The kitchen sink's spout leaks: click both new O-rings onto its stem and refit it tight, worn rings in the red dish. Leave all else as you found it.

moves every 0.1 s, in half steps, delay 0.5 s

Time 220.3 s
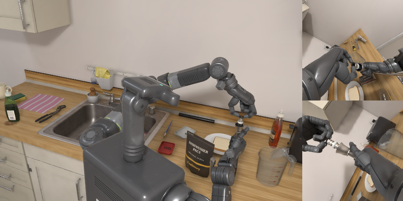C526 R588653499481474595598494517000t564596578i523543557m505542552r488541546l472539550e558719392 L592629486505600502405504532003t517466606i518439608m506457571r490459563l479461557e500614516

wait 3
L497500500
hold
hold
L497498500
hold
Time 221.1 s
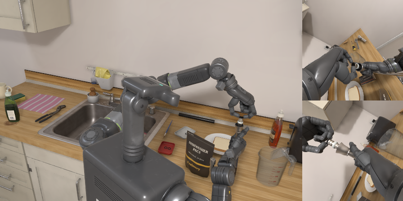C526 R588653499481474595598494517000t564596578i523543557m505542552r488541546l472539550e558719392 L592630486505600502405504532003t517466606i518439608m506457571r490459563l479461557e500615517

hold
hold
L497498500
hold
L497500500
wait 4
L499502499
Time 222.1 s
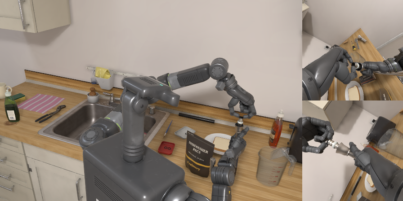C526 R588653499481474595598494517000t564596578i523543557m505542552r488541546l472539550e558719392 L592630487505600502405504532003t517466606i518439608m506457571r490459563l479461557e500615517

hold
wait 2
L497502500i500502499m500500499r500500499
Lt500499500l500499499
L497504500m500500498r500499498
Ll500499499
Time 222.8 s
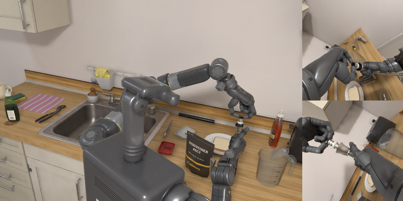C526 R588653499482474595598494517000t564596578i523543557m505542552r488541546l472539550e558719392 L592630487505600502405504532003t517466606i518439607m506457571r490459563l479461557e500615517

L497502497l500500499
hold
hold
hold
hold
L496500496
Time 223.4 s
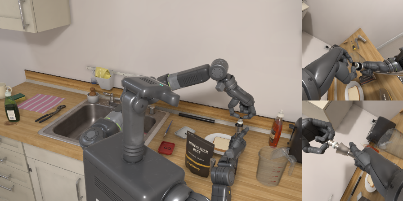C526 R588653499482474595598494517000t564596578i523543557m505542552r488541546l472539550e558719392 L592631487505600502405504532003t517466606i518440607m506457569r490459562l479460556e500615517

L494502494
L494500494
L496500493
L496500493
hold
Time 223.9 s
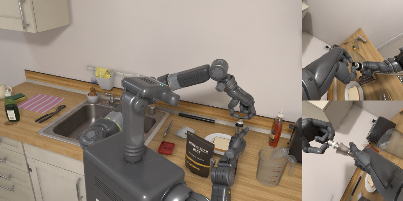C526 R588653499482473595598494517000t564596578i523543557m505542552r488541546l472539550e558719392 L592631487505600502405504532003t517466606i518440607m506457569r490459561l479460555e500615517

hold
L496502496
hold
hold
Ri500503499
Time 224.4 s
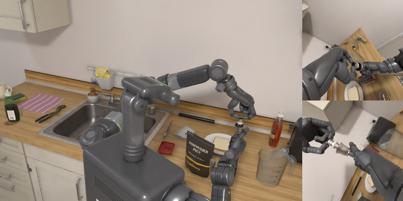C526 R587653498482473595598493517000t564596578i523543557m505542552r488541546l472539550e557719392 L592631486505600502405504532003t517466606i518439607m506457569r490459561l479460555e500615517

hold
L496500496t501499500i500501500
hold
Lm500500501r500500501l500500501
L496498496
hold
Li500501500m500500501r500501501
Ll501501501
Lt501500500m500500501
L497500497
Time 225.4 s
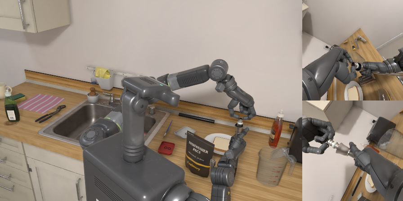C526 R587653498482473594598493517000t564596578i523543557m505542552r488541546l472539550e557719392 L592631486505600502405504532003t517466606i518439607m506457569r490459561l479460555e500615517

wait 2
L497500494m500500501r499500501
hold
L496500493
L496498493
L494498494
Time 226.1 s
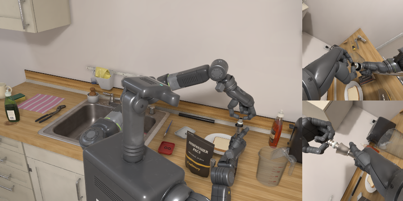C526 R588653498482473595598493517000t564596578i523543557m505542552r488541546l472539550e557719392 L592631486505600502405504532004t517466606i518439607m506457571r491460563l479461557e500615517

L496498496
L497500497
hold
hold
hold
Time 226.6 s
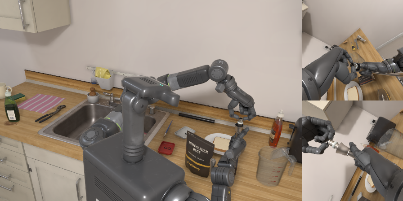C526 R588653498482473595598493517000t564596578i523543557m505542552r488541546l472539550e558719392 L592631485505600502405504532004t517467606i518439607m506457571r490460564l479461557e500615517

hold
L497496500t500501500i500499500m500500502r500500501l500500501
Lt500502500i500498500r500500502l500500502
Lt500503500i500497500m500500502
Lm500499502
Lr500500501
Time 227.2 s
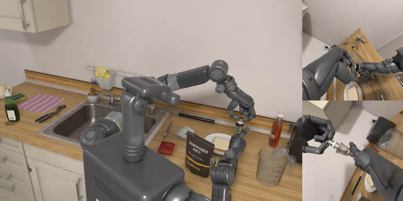C526 R588653499481474595598494517000t564596578i523543557m505542552r488541546l472539550e558719392 L591631484505600502405504532003t518466606i518440607m506457571r490460564l479461557e500615517

hold
L497496500
L499496501
L500496503
hold
L499498501
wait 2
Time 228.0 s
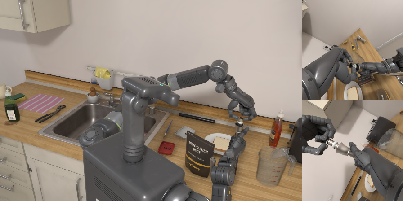C526 R588653499481474595598494517000t564596578i523543557m505542552r488541546l472539550e558719392 L591631485505600502405504532008t518469606i518436607m506456575r490460566l479461559e500615517

hold
L497496500t500495500i500504500
hold
Lt500498500i499500500
Lt500501499i500500499m500500498r500500499l500500499
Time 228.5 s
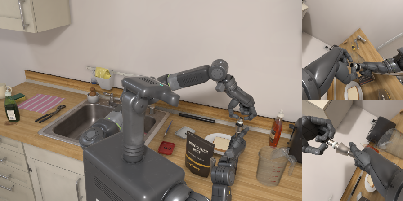C526 R588653499481474595598494517000t564596578i523543557m505542552r488541546l472539550e558719392 L592631485505600502405504532008t518469606i518436607m506456575r490460566l479461559e500615517

Lm500500497r500500498l500500498
Lt500500499i500501500m500500497r500500497
Lt500499500i500501500m500500498
Lm500500498r500499498l501499499
Li500501500
hold
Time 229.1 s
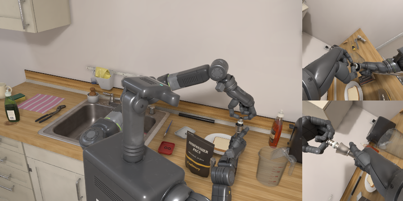C526 R588653499481474595598494517000t564597578i523543557m505542552r488541546l472539550e558719392 L592631485505600502405504532005t518467606i518438607m506456573r490460565l478461559e500615517

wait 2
L499500499i500501500
hold
L497502500t500499500
hold
L497500500
hold
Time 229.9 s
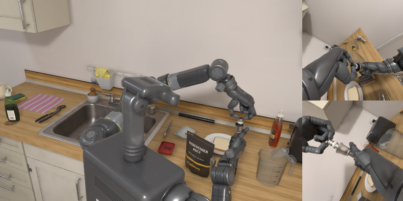C526 R588653499481474595598494517000t564597578i523543557m505542552r488541546l472539550e558719392 L592631486505600502405504532004t518467606i518439607m506456570r490459562l479460557e500615517

hold
Lt500498499i500502499m500500499r500500499l500500499
L499502499i500503499m500500498r500500498l500500498
Lm500500498
Lt500497499m500500498r500499498
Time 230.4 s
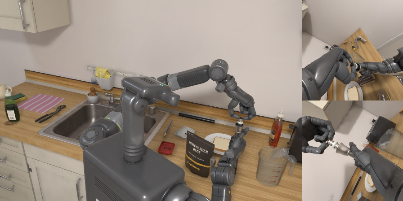C526 R588653499482474595598494517000t564597578i523543557m505542552r488541546l472539550e558719392 L592631486505600502405504532004t518467606i518439608m506456570r490459562l479460557e500616517

L497500500l500500499
Lm500500499
hold
hold
Lt500499500i500501500
L497498500t500501500i500501500
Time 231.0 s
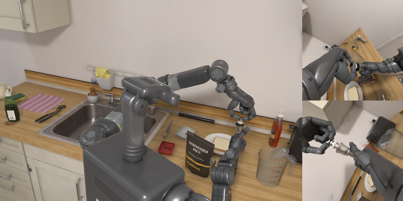C526 R588653499481474595598494518000t564597578i523543557m505543552r488541546l472539550e558719392 L592631486505600502405504532003t518466605i518440607m507456567r490459560l478460555e500616517

Li500499500
L499498501t500502500i500498500
L500498503t500502500
L500498503
L499498501i500499500
Lm500500501r500500501l500500501
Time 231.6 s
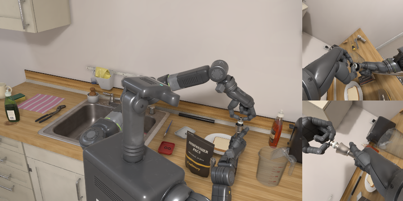C526 R588653499481474595598494518000t564597578i523543557m505543552r488541546l472539550e558719392 L592632486505600502405504532004t518466605i518439608m507456567r490458560l478460554e500616517

L497498500t500501501m500500504r500501503l500500502
Lm500500506r500502503
Lr500502503l500500502
Lm500500503r500501503
Lt500497500i500503500m500500502r500500503l501501503
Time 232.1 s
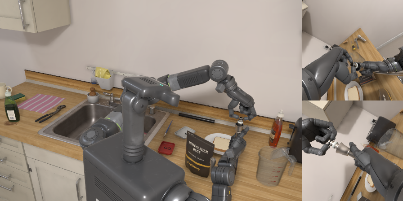C526 R588653499481474595598494517000t564597578i523543557m505542552r488541546l472539550e558719392 L592632487505600502405504532007t518469605i518437608m507456567r490458560l478460554e500616517

L497498497t500495500i500505500l501501503
L496498496
Lt500500499i500501499
Lt501498498i501503497m500500499r500499499l500500499
Lm500500497r500500497l500500497
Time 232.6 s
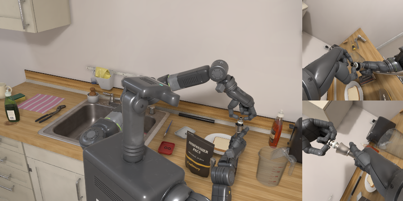C526 R588653499481474595598494517000t564597578i523543557m505542552r488541546l472539550e558719392 L592632487505600502405504532008t518469606i518437608m507456573r490461564l478460557e500616517

Li501504499
Lt500497499m500500497r500500497l501500497
Lm500500497l501499498
Lm500500497r500499498
L499502499t500497499l500499499
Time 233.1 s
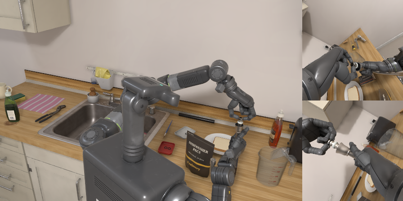C526 R587653499482474595598493517000t564597578i523543557m505542552r488541546l472539550e558719392 L592632486505600502405504532004t518467606i518439607m507456573r490460565l479461559e500616517

hold
L500504500
hold
hold
hold
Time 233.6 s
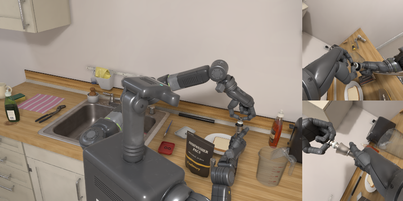C526 R588653499482474595598493517000t564597578i523543557m505542552r488541546l472539550e558719392 L592632486505600502405504532003t518466605i519440608m507456568r490459561l479460555e500616517

L497504500e494498503
L497506500
L497508500
hold
L497508500
hold
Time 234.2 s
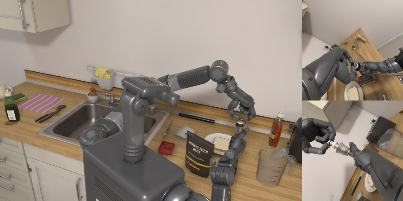C526 R588653499482473595598494517000t564597578i523543557m505542552r488541546l472539550e558719392 L592632486505600502405504532003t518466605i519440608m507456568r490459561l479460555e500616517

L497506500
hold
Lt501498500i500504499
L497508500
hold
L499510501
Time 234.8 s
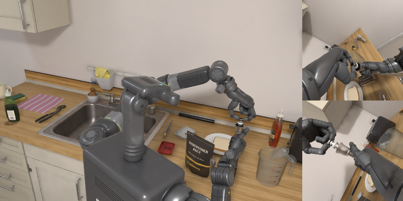C526 R588653499482473594598494517000t564597578i523543557m505542552r488541546l472539550e557719391 L592632486506600502405505532003t518466605i519440607m507456568r490459561l479460555e500616518

L499512501
hold
L497510500
hold
hold
L497512500m500500501
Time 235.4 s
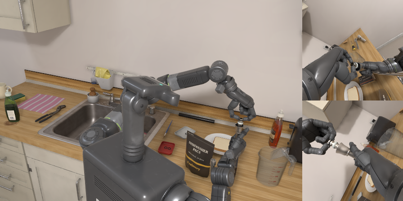C526 R588653499482473594598494517000t564597578i523543557m505542552r488541546l472539550e557719391 L592632486506600502405505532003t518466605i518440607m507456568r490459561l479460555e500616518

Ll500500501
L497514500
hold
L499514501
hold
hold
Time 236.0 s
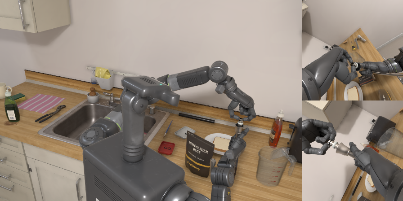C526 R588653499482472594598494517000t564597578i523543557m505542552r488541546l472539550e557719391 L592633486506600502405505532003t518466605i518440607m507456568r490459561l479460555e500616518

hold
L499514499t500498501i501505499r500500501
L499516499
hold
L497518500
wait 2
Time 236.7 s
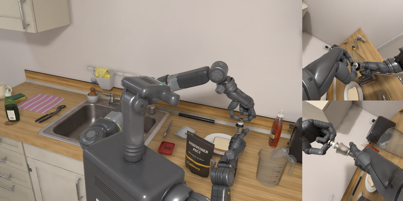C526 R588654499482472594598494517000t564597578i523543557m505542552r488541546l472539550e557719391 L592633486506600502405505532003t518466605i518439607m507456569r490459561l478460556e500616518

hold
L497518500m500500501
L497520500l501501500
hold
L497522500
hold
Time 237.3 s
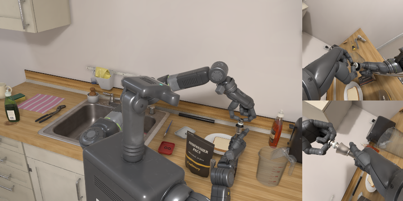C526 R588654498482472594598494517000t564597578i523543557m505542552r488541546l472539550e556719391 L593633486506600502405505532003t518466605i518439607m507456569r490459562l478460556e500616518

L496520501501500501500
hold
hold
L497522500
hold
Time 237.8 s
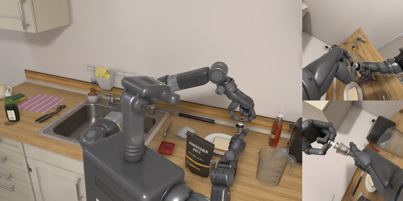C526 R588654498482471594598494517000t564597578i523543557m505542552r488541546l472539550e556719391 L593633486506600502405505532003t518466604i518439607m507456570r490459562l479460556e500616518

L500524500
hold
hold
hold
L496524501i500505500
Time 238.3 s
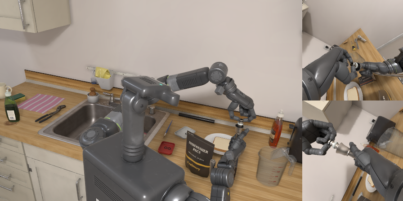C526 R588654498482471594598494517000t564597578i523543557m505542552r488541546l472539550e556719391 L592633486507600502405506532003t518466604i518439607m507456570r490459562l479460556e499617518

L496526501l500500501
Lt500498501
L497526503
hold
hold
Rl500501498
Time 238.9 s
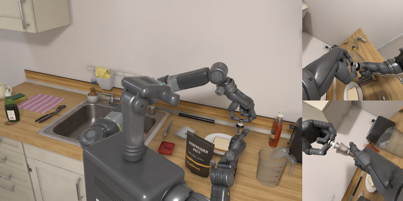C526 R588654498482471594598494517000t564597578i523543557m505542552r488541546l472539550e556720391 L593634486507600502405506532003t518466604i518439606m507456570r490459562l479460556e500617518

hold
hold
L497516500
L497508500
L497500500
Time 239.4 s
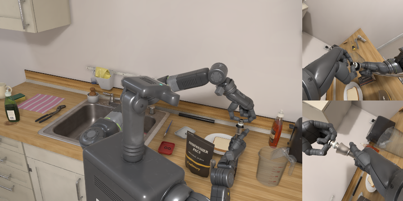C526 R588654499482471594598495517000t563597578i523543557m505542552r488541546l472539550e555720391 L593634486507600502405506532003t518465603i518438607m507456570r490459562l479460557e499617518

L496496501
L497496500
L497496500
L497496500t500497500
L497496500i501504498
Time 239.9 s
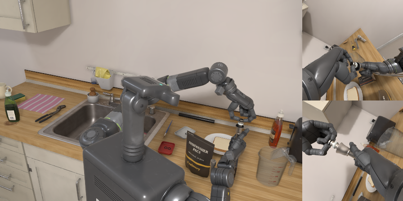C526 R588654498482471594598494517000t563597578i523543557m505542552r488541546l472539549e556719392 L592633486507600502405505532003t518465603i518439607m507456570r490459562l479460557e500617518

hold
hold
Lt500497499i500502499
Lt500499500i500501500
Lt500501500i500499500
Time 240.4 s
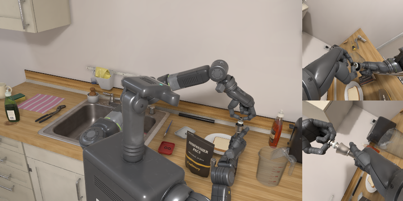C526 R587653498481472594598493517000t564597578i523543557m505542552r488541546l472539549e557719392 L592631486506600502405505532003t518466605i518440608m507456570r490459562l479460557e500616517

Lt500502500
R497498500 Lt500503500i500498500
Li499498500
R497498500497500500500 Li499498500
Li500498500m500500502r500500502l500500501
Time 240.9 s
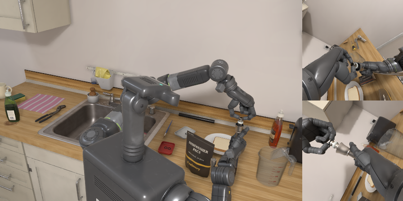C526 R588653499481473595598494517000t564597578i523543557m505542552r488541546l472539549e558719392 L592631486506600503405504532003t518466606i518440608m507456570r490459562l479460557e500616517

Li500499500m500500503l500500502
Lt500500501m500500503r500500502
Lm500500503r500500502
Ll500500501
hold
Lr500500501
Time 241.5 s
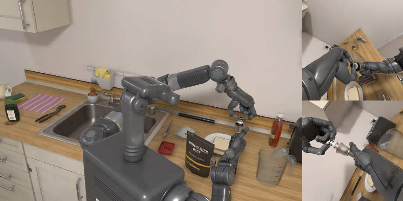C526 R587653499481474595598494517000t564597578i523543557m505542552r488541546l472539549e558719392 L592631486506600503405504532007t518469606i518437608m507456570r490459562l479460557e500616517

hold
hold
L497494500
L497492503
L497492503
L497492503
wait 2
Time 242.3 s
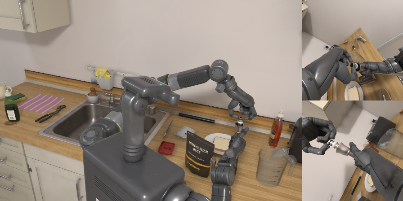C526 R587653499481474595598494517000t564597578i523543557m505542552r488541546l472539549e558719392 L592631486506600503405505532008t518469607i518437608m507456574r490459566l478460559e500616517

hold
L499496499
L499494499
hold
L497494497
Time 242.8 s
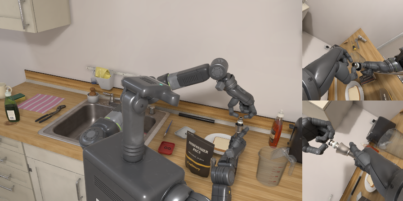C526 R587653499481474595598494517000t564597578i523543557m505542552r488541546l472539549e558719392 L592630487506600502405505532008t518469607i518437608m507456574r490459566l478460559e500615517

hold
hold
hold
Lt500495500i501505500
hold
Li500505500
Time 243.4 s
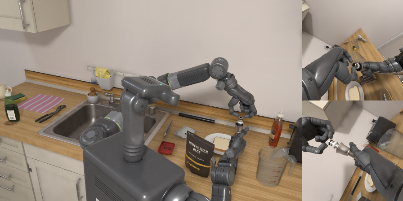C526 R587653499481474595598494517000t564597578i523543557m505542552r488541546l472539549e558719392 L592629487506600503405504532008t518469607i518437608m507456574r490459566l478460559e500615517

Li500505500
Lt500499500i500505500
Lt500499500i501505500
Lt500498500i501505500
Lt500497500
Lt500496500
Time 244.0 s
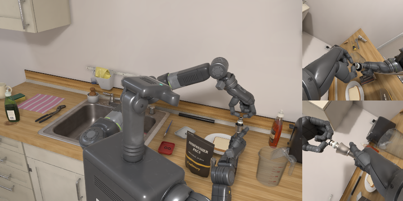C526 R587653499481474595598494517000t564597578i523543557m505542552r488541546l472539549e558719392 L592629487506600503405505532001t518465607i519441608m507456574r490459566l478460559e500615517

Lt500496500
Lt500500499i500501499
Lt500498498i500503498m500500498r500500499l501500499
Lm500500497r500500497l501500498
Lm500500497l500500497
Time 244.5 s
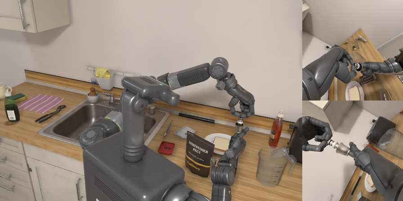C526 R587653499481474595598494517000t564597578i523543557m505542552r488541546l472539549e558719392 L592629487506600503405505532000t518462607i519449608m507456574r490459566l478460559e500615517

Lm500500497r500500497
Lt500498499i500501499l500500499
Lt500502500i499496500m499500501r500500501l500500501
Lt500506500i499490500m499501503l500500502
Lt501508501i499489500m500501503r500500502
Lt500506500m500500502r499500502l500500502
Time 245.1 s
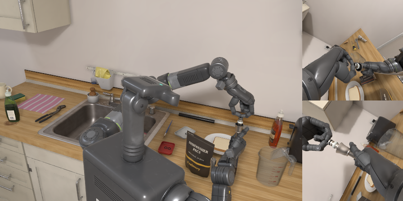C526 R587653499481474595598494517000t564597578i523543557m505542552r488541546l472539549e558719392 L592629487506600503405505532000t517461606i519449608m507456572r491459563l479460557e500615517

Lm500499502
Lr500500502
hold
hold
hold
hold
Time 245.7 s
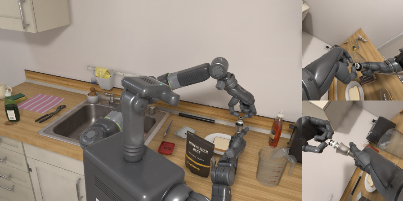C526 R587653499481474595598494517000t564597578i523543557m505542552r488541546l472539549e558719392 L592629487506600503405505532005t518468607i518438608m506457573r490460564l478460558e500615517

hold
L497500500
hold
L499502499
L499502499
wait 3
L496498499
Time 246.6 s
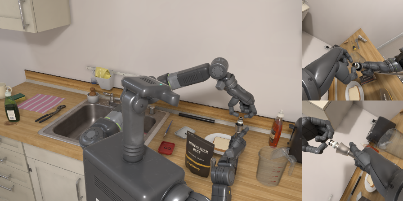C526 R587653499481474595598494517000t564597578i523543557m505542552r488541546l472539549e558719392 L592629487506600503405505532007t517469606i518437608m506456574r490460566l478460559e500615517

L497500497
L497500497
L496500496
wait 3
Lt500495500i500505500
hold
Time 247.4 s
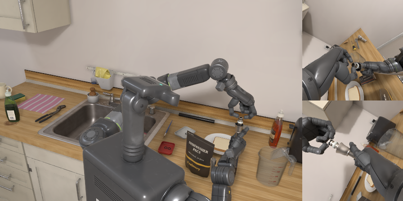C526 R587653499481474595598494517000t564597578i523543557m505542552r488541546l472539549e558719392 L592630487506600503405505532007t517469606i518437608m506456574r490460566l478460559e500615517

Li500505500
Lt500500501i500501500
Lt500501499i500502498m500500499r500500499
Lt501500499i501503498m500500497r500500497l501500498
Lt501499499i501504499
Lm500500497r500500497l501500497
